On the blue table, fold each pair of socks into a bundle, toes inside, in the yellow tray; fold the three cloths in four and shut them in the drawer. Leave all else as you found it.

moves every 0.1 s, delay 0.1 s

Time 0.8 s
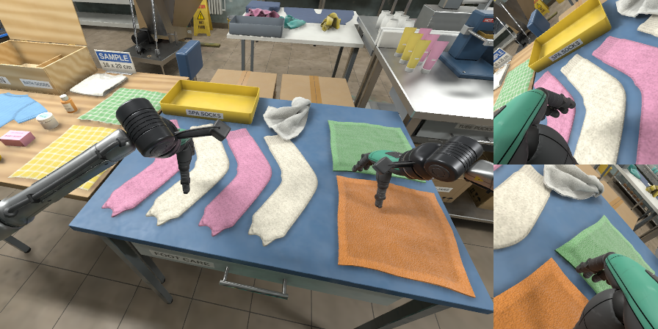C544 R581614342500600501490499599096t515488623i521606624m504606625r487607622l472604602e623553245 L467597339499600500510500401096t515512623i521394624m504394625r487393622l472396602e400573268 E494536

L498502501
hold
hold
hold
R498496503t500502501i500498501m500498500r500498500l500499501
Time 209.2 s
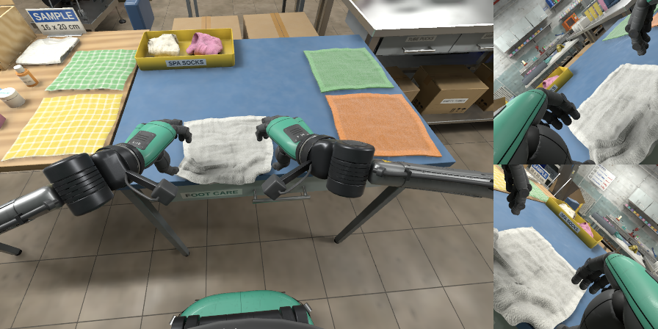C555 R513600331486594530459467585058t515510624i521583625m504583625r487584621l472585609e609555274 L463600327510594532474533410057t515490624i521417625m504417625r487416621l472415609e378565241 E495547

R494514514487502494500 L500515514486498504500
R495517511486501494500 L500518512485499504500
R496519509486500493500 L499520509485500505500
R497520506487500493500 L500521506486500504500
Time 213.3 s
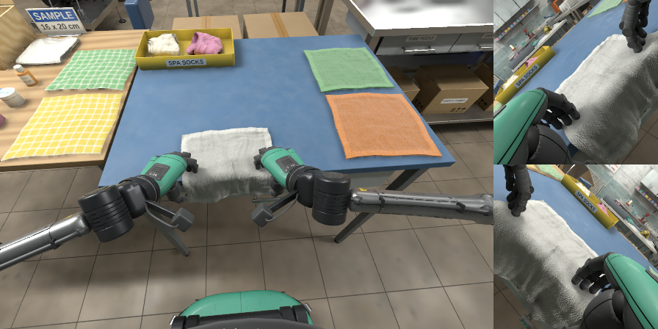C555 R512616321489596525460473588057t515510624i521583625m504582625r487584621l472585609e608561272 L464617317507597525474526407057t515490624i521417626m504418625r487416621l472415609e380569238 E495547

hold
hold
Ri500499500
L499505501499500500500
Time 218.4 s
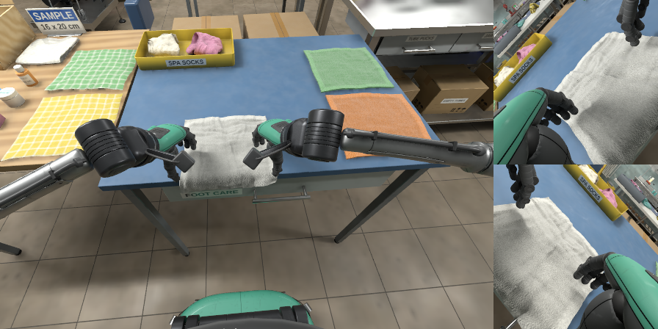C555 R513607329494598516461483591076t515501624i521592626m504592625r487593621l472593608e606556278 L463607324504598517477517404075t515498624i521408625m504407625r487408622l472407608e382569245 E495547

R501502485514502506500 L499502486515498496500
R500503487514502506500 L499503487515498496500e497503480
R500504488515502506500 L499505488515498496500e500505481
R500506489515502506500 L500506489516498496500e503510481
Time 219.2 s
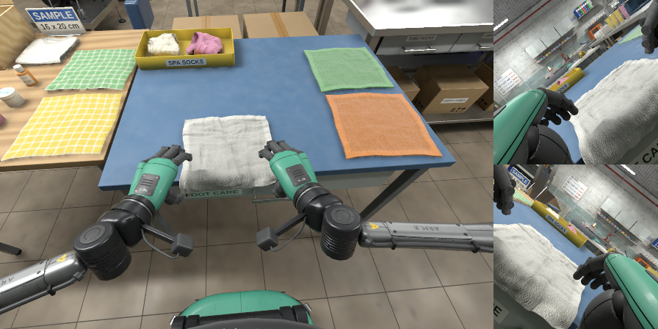C555 R514609320481581555473442577076t515501624i521592626m504592625r487593621l472593608e610566264 L464610315510581557486558420075t515498624i521408625m504408625r487408622l472407608e380571226 E495547

R499515493516502505500 L500516492516497497500
R498516494515502505500 L501516493515497498500
R497515495513502504500e496510494 L501515496514498498500
R498513497510502503500 L501513497511499499500
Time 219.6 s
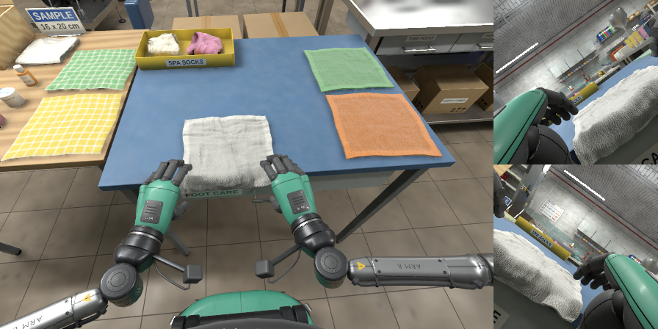C555 R514615317477566572480424563076t515501624i521592626m504592625r487593621l472593608e607573261 L465615313511566574491575435075t515498624i521408625m504408625r487408622l472407608e385578221 E495547

R498509499508501502500 L500511499508499499500
R498507500505501501500 L500508499505499499500
hold
R499502501500500500500
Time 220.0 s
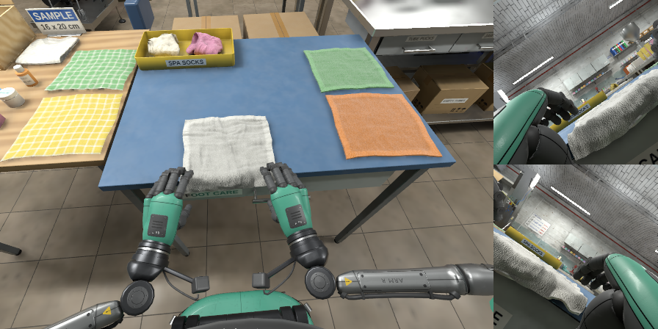C555 R513618316477557579484418555076t515501624i521592626m504592625r487593621l472593608e604576260 L465618312511557581493582443075t515498624i521408625m504408625r487408622l472407608e387581220 E495547

hold
hold
R499502502501500500500t500505500i500497500m500495500r500495500l500496501 L498503502501500500500t500496500i500506500m500505500r500505500l500504501
R498504502502500501500t500506500i500496500 L498505502503500500500t500495500l500505501
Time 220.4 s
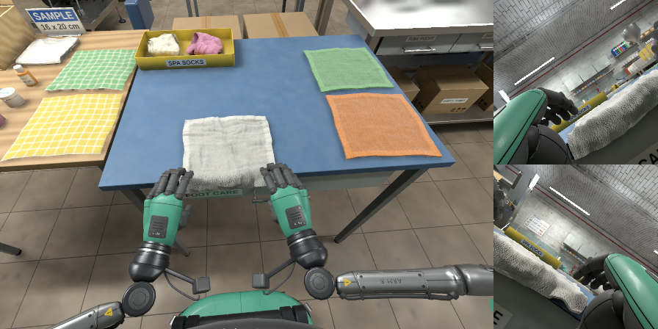C555 R513618316477557579483418555075t515502624i521592626m504592625r487592621l472593608e605576260 L465618312510557581493582443075t515498624i521408625m504408625r487408622l472407608e387581220 E495547

R498506503504501501500t500506500i500496500m500495500r500495500l500496501 L498507503504500499500t500495500i500506500m500505500r500505500l500505501
R498507505505501501500t500505500i500496500m500496500r500495500l500496501 L499508505505499499500t500495500i500504500m500505500r500505500l500501499
R497506507506501502500i500496500 L499508507506499499500t500496500m500501500
R497506509506501502500t500501500i500501500m500499500l500498500 L499508509506499499500t500485499i500508500m500504500r500502500l499497498
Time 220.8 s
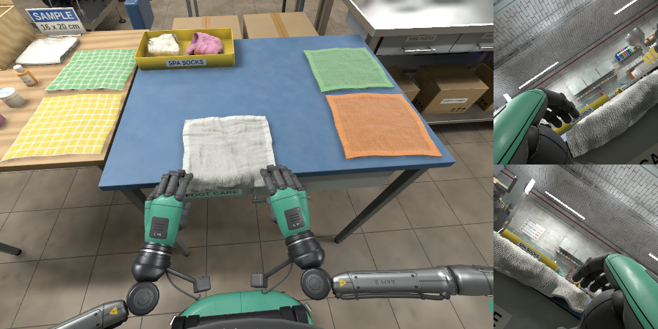C555 R513619318476550583486414548061t515509624i521586626m504585625r487585621l472586610e602579261 L465620314510550586494586450060t515491624i521416625m504415625r487416621l473417611e390583221 E495547

R496505511506501501500t500507500i500498500m500498500 L498505512506499499500t500497500i500502500m500501500l499497498
R496503513505501501500t500501500m500499500 L498503513505499500500t500503500i500498500
R497501513504501501500t500504500m500498500 L499502513504499500500i500496500
R498501511502501501500t500497500m499500500 L499502511l499496498
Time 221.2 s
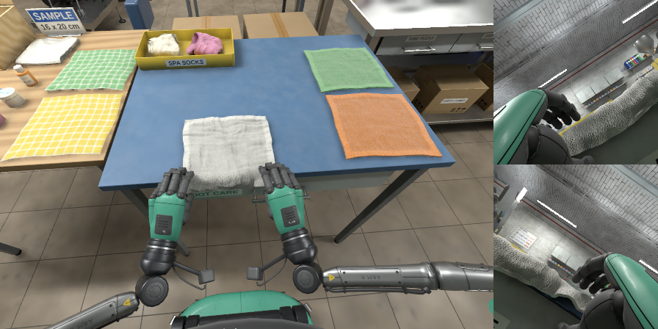C555 R512620322476544587488410542056t515513624i521584626m504583625r487584621l472586609e598581262 L465621318509544589495590456056t515488624i521418625m504417625r487416622l473418611e393587224 E495547

R498501508501501500500m500501500 L499502508501499499500t500501500l499496498
R498501505m500501500 L499502506
R499501503
hold
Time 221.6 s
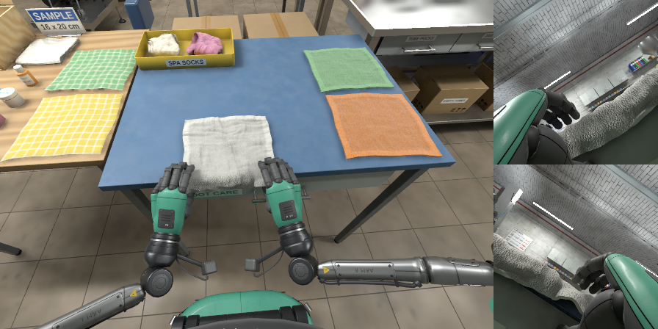C555 R512620325477542588489409541059t515510624i521584626m504584625r487584621l472586609e598582263 L465621321509542590496591458058t515490624i521417625m504417625r487416622l473417611e394588225 E495547

L499501501500500500500
hold
Rt500503500i500498500m500497500r500497500l500497500 Lt500497500i500503500m500503500r500503500l499495498
R499501500t500505500i500496500m500495500r500495500l500495500 L499501499t500495500i500505500m500505500r500505500l499497498
R499500500t500505500i500495500m500495500r500495500l500495500 L499500498t500495500i500505500r500505500l499497498
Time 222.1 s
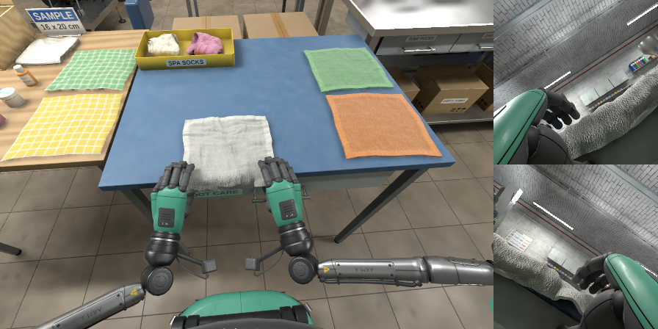C555 R512620325477542588489409541054t515513624i521582626m504581625r487581621l472583609e598582263 L465620321509542590496591458053t515487624i521419625m504419625r487419622l473417611e394587225 E495547

R499500499t500504500i500495500m500495500r500495500l500495500 L499499497t500495500i500505500m500505500r500505500l499497498
R499499499t500504500i500495500m500495500r500495500l500495500 L499499497t500496500i500505500m500505500r500505500l499497498
R499499499t500504500i500494500m500495500r500495500l500495500 L499500498t500496500i500505500m500505500r500505500l499497498
R499499499t500504500i500494500m500495500r500495500l500495500 L499500498t500496500i500505500m500505500r500505500l499492498
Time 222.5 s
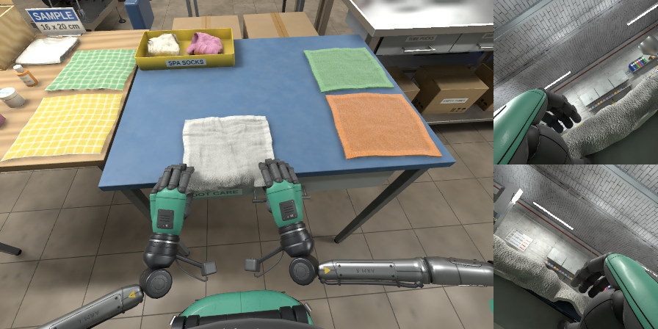C555 R512619324477542588489409541042t515518624i521575626m504575625r487575622l472576609e598581263 L465619320509542590496591458042t515482624i521426625m504425625r487425622l473418611e393587224 E495547

Rt500504500i500494500m500495500r500495500l500495500 L499499497t500496500i500505500m500505500r500505500
R500500500t500504500i500494500m500495500r500495500l500495500 L499499497t500496500i500504500m500505500r500505500
R500499499t500504500i500494500m500495500r500495500l500495500 L499499498t500496500i500505500m500505500r500505500
R499499499t500504500i500494500m500495500r500495500l500495500 L499499498t500496500i500505500m500505500r500505500
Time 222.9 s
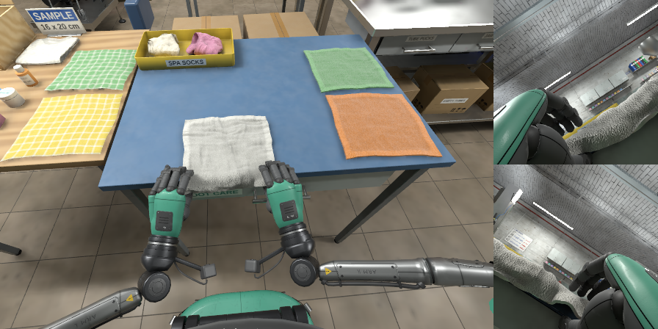C555 R512618324477542588489409541032t515522624i521568626m504569625r487569621l472571609e599581262 L465618318509542590496591458032t515478624i521431625m504431625r488431622l472410609e393586223 E495547

R499500499t499504500i500494500m500495500r500495500l500495500 L499500497t499496500i500505500m500505500r500505500
R499500499t499505500i500494500m500495500r500495500l500495500 L499500497t499496500i500505500m500505500r500505500
R500499499t500505500i500494500m500495500r500495500l500494500 L499500498t500496500i500505500m500505500r500505500
Rt500505500i500493500m500495500r500495500l501494500 L498500499t500496500i500505500m500505500r500505500
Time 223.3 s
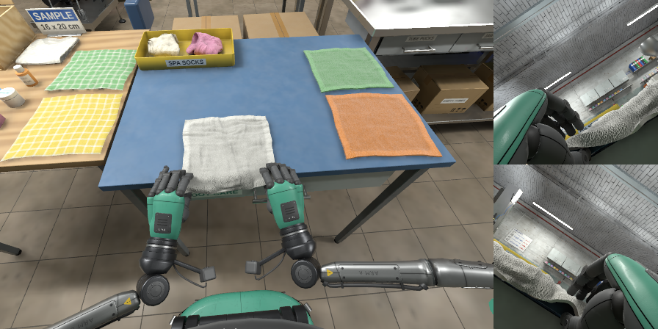C555 R512617323477542588489409541020t515527624i521561626m504563625r487563622l472564609e599581262 L465617317509542590496591458021t515473624i521437625m504437625r488437622l472410609e392586222 E495547

R499500500t500505500i500493499m500495500r500495500l501494500 L499500500t500496500i500505500m500505500r500505500
R499500500t500505500i500492499m500495500r500495500l500494500 L499500500t500496500i500505500m500505500r500505500
R499501500t500505500i500492499m500494500r500495500l500495500 L499501499t500496500i500505500m499505500r500505500
R499501499500500500500t500505500i500492499m500494500r500495500l500495500 L499501499t500496500i500505500m499505500r500505500
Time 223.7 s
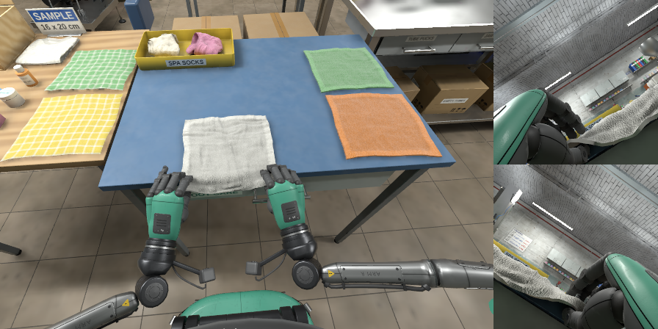C555 R512616322477542588489409541007t515534625i521556627m504556626r487556622l472555609e600580262 L464616316509542590496591458008t515468624i521444626m504445625r488444622l472410609e391585222 E495547

Rt500505500i500494498m500494499r500495500l500494500 Lt500496500i500505500m500505500r500505500
R499502499t500505500i500497499m500493499r500495500l500495500 L499501500t500496500i500506500m500505500r500505500
Rt500507500m500492499r500494500 Lt500495500i500506499m500506500r500505500
Rt500505499i500497499m500495498 Lt500494499r500504500
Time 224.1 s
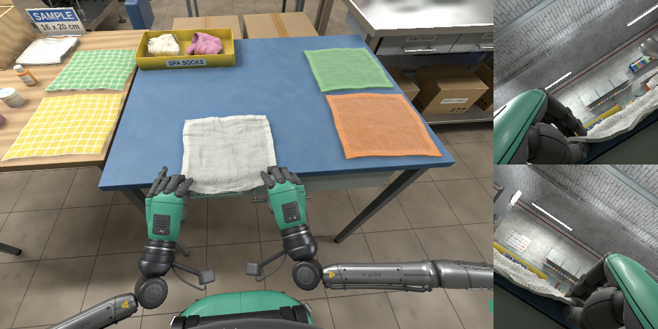C555 R512615322477542588489409540003t515536625i521553626m504553627r487551622l472550610e600580262 L465616316509542590496591458002t515465625i521448626m504449626r488449622l472410609e391585222 E495547

Rt502519493i499487495m501492496 Lt500494499
Rt504533485i497479491m502488493 Lt501482494i499510496m501507496
Rt505543476i496475487m502485491r502492496 Lt503468486i498518492m502510494l500501500
Rt505542477m501485492 Lt505459478i496524488m502514492l500502501
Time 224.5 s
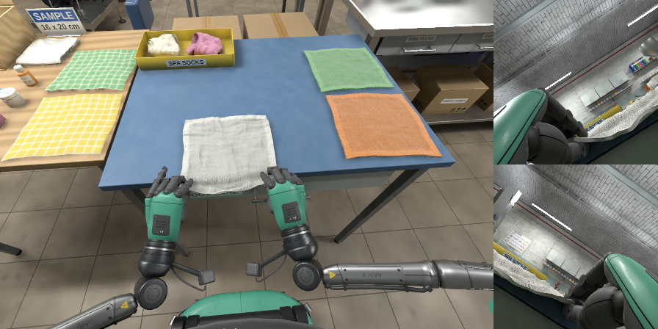C555 R512615322477542588489409540000t516537625i523551626m504552627r487549623l472549609e600580262 L464616316509542590496591458000t515464625i521449626m504450627r488453622l472410609e391585222 E495547

Li497524488l500502501
Rm504487493 Ll501502501
Ll501501500
R499505502
